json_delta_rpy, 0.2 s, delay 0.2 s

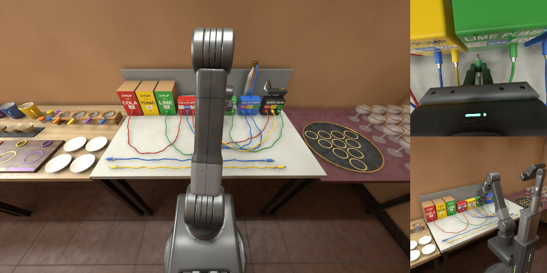R 654 -109 52, 43 0 -90, 0 -100 0, 14. Base. Head 0 46. Camera -87 -1 600, 70 0 -72, 0 -100 0

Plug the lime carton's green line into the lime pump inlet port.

{"arm": {"position": {"x": 9.9, "y": -0.4, "z": -0.3}, "grip": 0.00}}
